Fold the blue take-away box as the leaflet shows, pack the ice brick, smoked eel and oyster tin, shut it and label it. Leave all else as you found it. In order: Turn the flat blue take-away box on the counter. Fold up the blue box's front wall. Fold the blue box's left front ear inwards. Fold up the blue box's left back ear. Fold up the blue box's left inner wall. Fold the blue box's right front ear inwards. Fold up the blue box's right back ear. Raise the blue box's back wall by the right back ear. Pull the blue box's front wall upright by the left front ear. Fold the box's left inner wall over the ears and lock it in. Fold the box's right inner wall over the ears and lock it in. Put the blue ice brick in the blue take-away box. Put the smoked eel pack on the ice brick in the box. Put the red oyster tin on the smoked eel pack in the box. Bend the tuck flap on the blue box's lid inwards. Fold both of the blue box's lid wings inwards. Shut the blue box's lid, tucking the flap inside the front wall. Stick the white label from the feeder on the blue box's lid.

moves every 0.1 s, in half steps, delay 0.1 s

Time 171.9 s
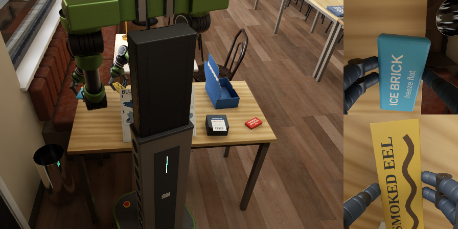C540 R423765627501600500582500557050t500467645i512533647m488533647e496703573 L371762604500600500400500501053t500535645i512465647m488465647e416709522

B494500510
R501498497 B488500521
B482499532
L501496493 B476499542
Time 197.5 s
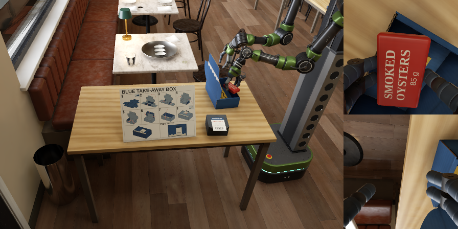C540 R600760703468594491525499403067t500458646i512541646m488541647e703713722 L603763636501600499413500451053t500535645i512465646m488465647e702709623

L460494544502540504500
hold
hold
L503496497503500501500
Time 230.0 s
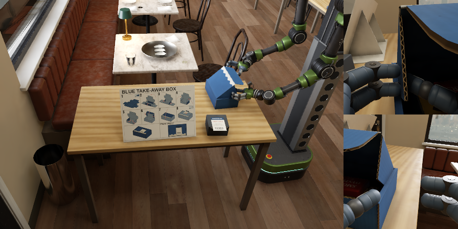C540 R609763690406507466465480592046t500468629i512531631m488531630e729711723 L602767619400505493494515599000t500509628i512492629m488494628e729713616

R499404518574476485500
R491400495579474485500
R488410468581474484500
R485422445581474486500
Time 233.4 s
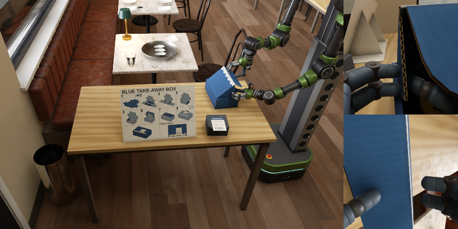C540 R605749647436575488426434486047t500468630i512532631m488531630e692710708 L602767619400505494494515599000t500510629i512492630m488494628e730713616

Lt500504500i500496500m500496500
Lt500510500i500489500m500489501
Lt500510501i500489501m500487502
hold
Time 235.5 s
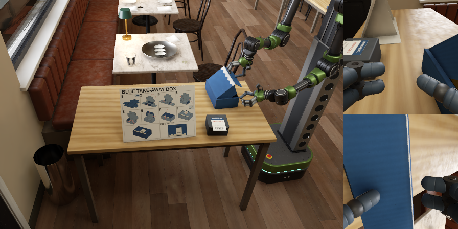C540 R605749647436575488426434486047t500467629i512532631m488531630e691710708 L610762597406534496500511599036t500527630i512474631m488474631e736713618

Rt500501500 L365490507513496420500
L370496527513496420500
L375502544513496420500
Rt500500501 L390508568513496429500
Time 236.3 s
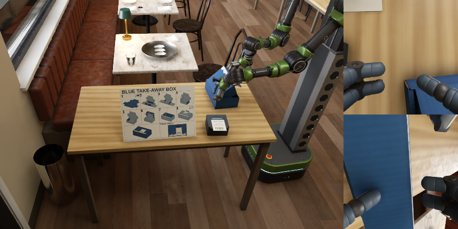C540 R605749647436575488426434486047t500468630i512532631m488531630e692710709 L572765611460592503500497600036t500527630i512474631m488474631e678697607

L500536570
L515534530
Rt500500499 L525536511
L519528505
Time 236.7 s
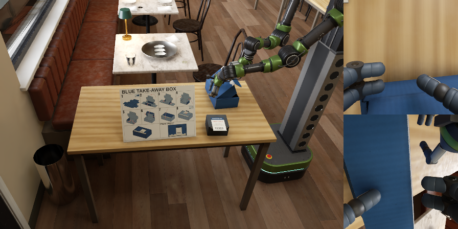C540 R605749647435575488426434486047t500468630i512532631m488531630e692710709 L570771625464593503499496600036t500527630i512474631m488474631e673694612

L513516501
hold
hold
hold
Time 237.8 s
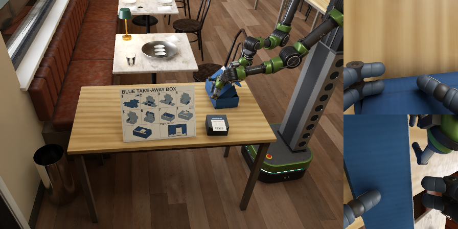C540 R605749647435575488426434486047t500468630i512532631m488531630e692710709 L572775626463593503499496600036t500527630i512474631m488474631e675695612

R488534503501500488500
R481546502504500483500
R480548500504500483500
R480544498503500486500
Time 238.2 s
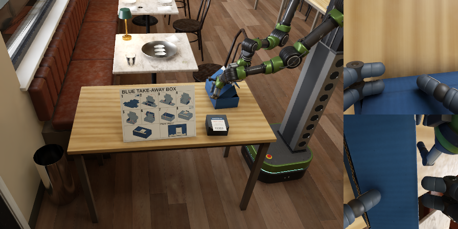C540 R604753647440579488423438486046t500468630i512532631m488531630e689710707 L572775626463593503499496600036t500527630i512474631m488474631e675695612

R484542498503500486500t500498500
R488540499
R494536501t500499500i500499500
R501536502
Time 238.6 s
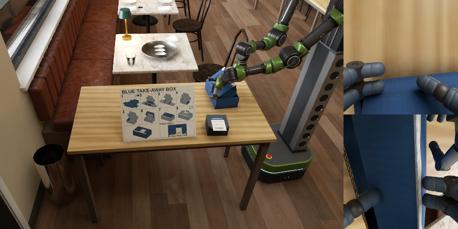C540 R601761647446584490418445485048t500466629i512532631m488532630e684708704 L572775626463593503499496600036t500527630i512474631m488474631e675695612

R508534503
R512530503499500503500t500501501
R515526504500500504500
R512518503m500499501
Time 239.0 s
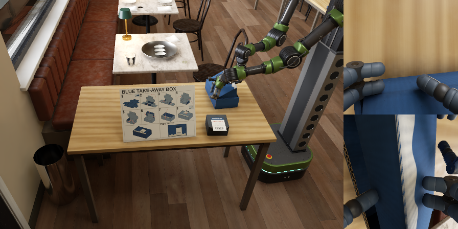C540 R601766647447584490417446485050t500465630i512532631m488532630e684708704 L572775626463593503499496600036t500527630i512474631m488474631e675695612

R512512501499500503500t500503499i500498500
R524510505498500505500m500497500
R538512507499500507500t500506499i500495499m500495499
R546524510498500510500t500505499
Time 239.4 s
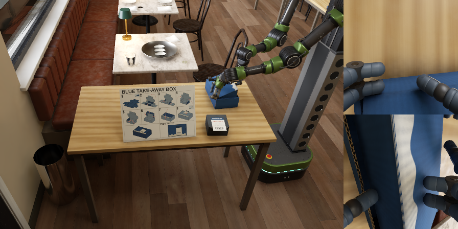C540 R603768648445583489419444485051t500465630i512534631m488534631e687709706 L572775626463593503499496600036t500527630i512474631m488474631e675695612

R543536509499500512500
R534548507t500499500i500499500m500499500
R522554506t500498500
R512546503
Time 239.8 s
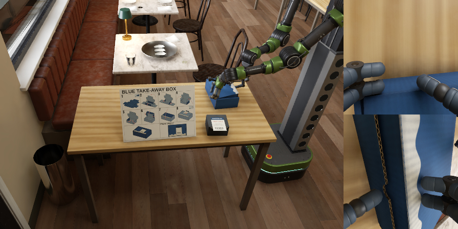C540 R609774649440579489422439486044t500470629i512531631m488531631e693711710 L572775626463593503499496600036t500527630i512474631m488474631e675695612

R505534502
R503518501
hold
Ri500499500m500499500
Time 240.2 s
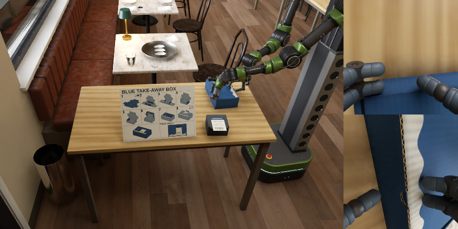C540 R610780649439579489423438486047t500468629i512532631m488532631e694711710 L572775626463593503499496600036t500527630i512474631m488474631e674695612

Ri500498500
Rm500497500
Ri500497500
hold
Ri500496500
R509484505m500496500 L508474488
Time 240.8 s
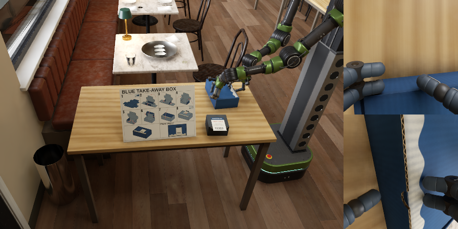C540 R611780649439579489423438486048t500468629i512533631m488533631e694711710 L572775626463593503499496600036t500527630i512474631m488474631e674695612

R518450512 L518432466
R527414517 L538400437
R533392520i500501500m500501500 L564392413
R530406519 L572416414
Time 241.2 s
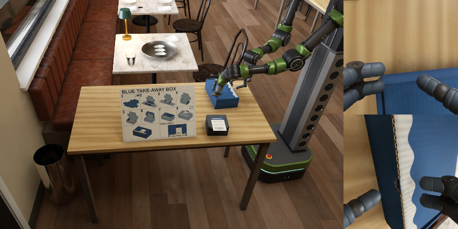C540 R613772651440579489422439486044t500468629i512529631m488529631e696712712 L575765620463593504499496600036t500527630i512474631m488474631e680698611

R521440513 L553450442
hold
L506494493
hold
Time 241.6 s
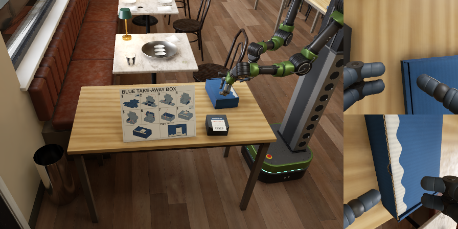C540 R617762652440579489422439486046t500468629i512531631m488531631e699712715 L583756610463593504499496600036t500527630i512474631m488474631e689703608

hold
hold
Lt500506506i500494506m500494506
Lt500521514i500480514m500479514
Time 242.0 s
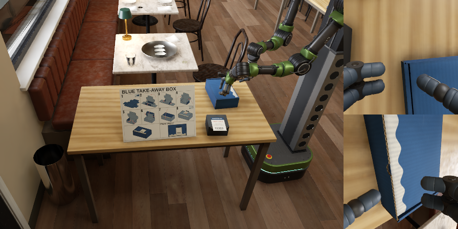C540 R616762653440579489422439486046t500468629i512531631m488531631e699712715 L583756610463593503499496600036t500527630i512474631m488474631e689703607

Lt500537516i500463516m500463516
Lt500537510i500460509m500460509
hold
Lt500512499i500487499m500487499
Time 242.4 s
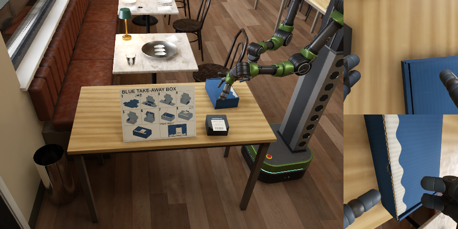C540 R616762652440579489422439486046t500468629i512531631m488531631e699712715 L583756610463593503499496600115t500566647i512433647m488433647e689703607

Lt500506499
Lt500504499
R497498503499506498500t500504500i500496500m500496500 L504500498496506500500t500497499i500505500m500505500
R472494510495532485500t500510500i500495500m500495500 L517502484478534499500t500488500i500512500m500513500
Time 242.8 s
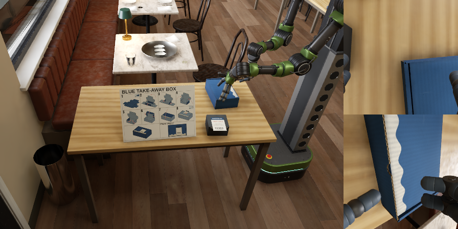C540 R616762653440579489422439486046t500468629i512531631m488531631e699712715 L583756610463593503499496600126t500574645i512426647m488426646e689703607

R443488520493562470500t500505500i500495500m500495500 L531504467455566498500t500488500i500512500m500512500
R420482526489584459500t500505500i500495500m500495500 L544506450438588503500t500488500i500511500m500511500
R411482530483594455500t500503500i500495500m500495500 L548508446430598511500t500489500i500511500m500512500
R410482535476596456500t500501500i500499500m500499500 L554508444431600522500t500489500i500511500m500512500
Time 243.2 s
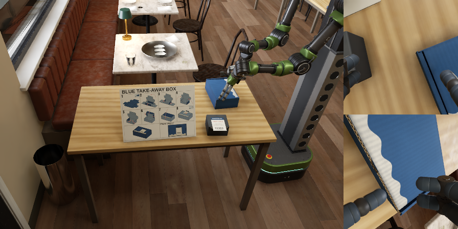C540 R607761656452588504414452516032t500475629i512525631m488525631e690710710 L587757604461592494534521592102t500560646i512441647m488441647e688703607

R411482537469596459500t500504498i500497499m500497499 L556508443435602531500t500489500i500511500m500512500
R414480538463596466500t500501500i500498500m500498500 L559508441442602543500t500489500i500511500m500512500
R415482540459596472500t500503499i500497499m500497499 L559508441448602551500t500489500i500511500m500512500
R415484540455596478500t500506498i500496499m500496499 L557510440458602560500t500488500i500511500m500512500
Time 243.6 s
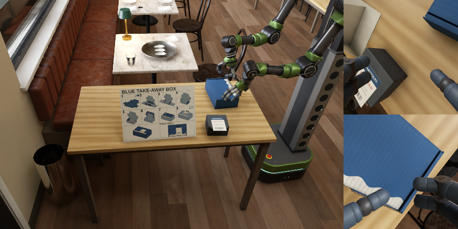C540 R593758662477597507430479568027t500478629i512522630m488522630e673705706 L595758594439579492567558546074t500546646i512454647m488456647e700708609

R418486538456592484500t500500501i500499501m500499501 L554512439470602566500t500488500i500512500m500512500
R442488528467566490500m500500501 L553512437482602569500t500489500i500512500m500510500
R470492515i500501501m500501501 L552512438492600571500t500495500i500505500m500505500
L549512437504596570500t500496500i500505500m500504500
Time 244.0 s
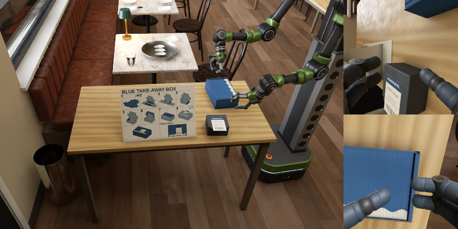C540 R581756667487599493468502595024t500479629i512520631m488520631e666702711 L603760584418551525553585499048t500533646i512467647m488469647e717712610

R498498501498504501500t500499500 L544512437514594566500t500496499i500503499m500504499
R500500500 L535508450514572551500t500498500i500501500m500501500
L522500471507542532500i500502500
hold
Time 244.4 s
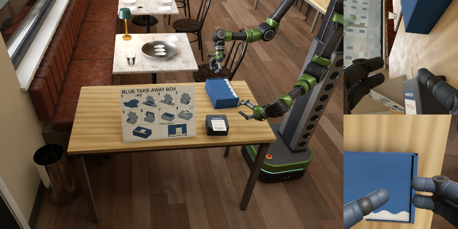C540 R580756667487599492471504596025t500478630i512521631m488520631e666702712 L610761575427520566517598488042t500530645i512470647m488471646e710709598

hold
hold
L503498503
B500501500
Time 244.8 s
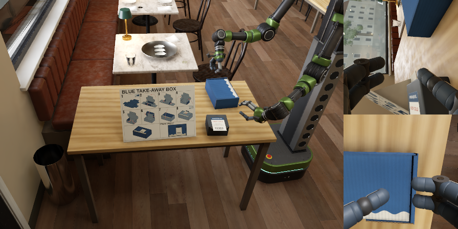C540 R580756667486599492471504596025t500478630i512521631m488520631e666702712 L611761575429518569513598488042t500530646i512471647m488471647e709708595

B499504497
B499510494
B498516489
B497522486
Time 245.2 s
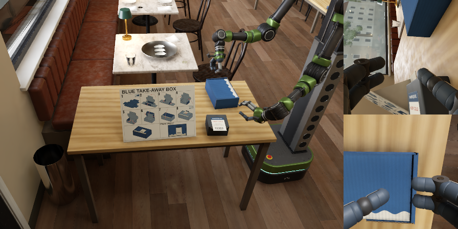C540 R580756667486599492472504596025t500478630i512521631m488520631e667702711 L610761574430518569513598487042t500530646i512471647m488471647e708708594

B495528482
B494534478
B494540474
B494544471
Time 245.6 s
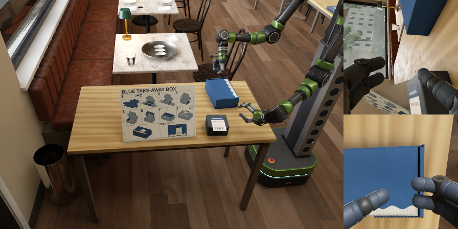C540 R585756664486599493478504597025t500478630i512521631m488520631e673702704 L609761570434518573512598487042t500530646i512471647m488471647e708708585

B493549468
B493553465
B493557463
B492560461
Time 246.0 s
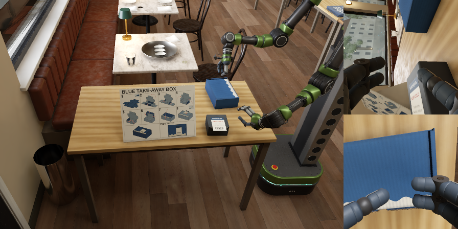C540 R591756659485599494487504599025t500478630i512521631m488520631e682702690 L606761562442518579511598486042t500530646i512471647m488471647e707708568

B491564458
B491566456
B491568456
B491569456
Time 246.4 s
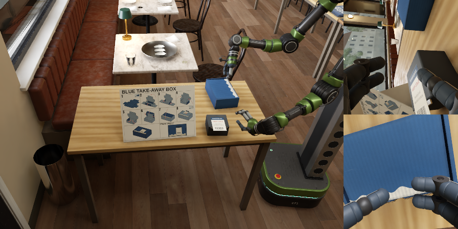C540 R599756651485599496500504600025t500478630i512521631m488520631e693702672 L602761553452518586509598485042t500530646i512471647m488471647e702708547

B491570455
B492570454
B492569454
B491568455
